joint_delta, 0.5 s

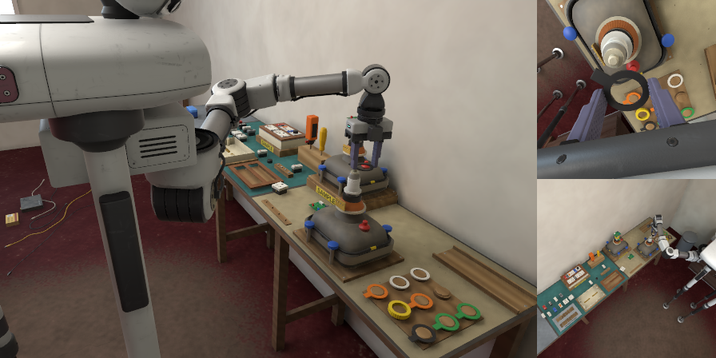R joints -60 104 80 93 75 98 67, 753 99 1074, 0 -1 -100, 97 -23 0, 49. Torso joints 661. Base. Camera 92 -627 1470, 41 80 -43, 89 -45 2

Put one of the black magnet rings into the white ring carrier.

R475476511495526496610489 B500500500
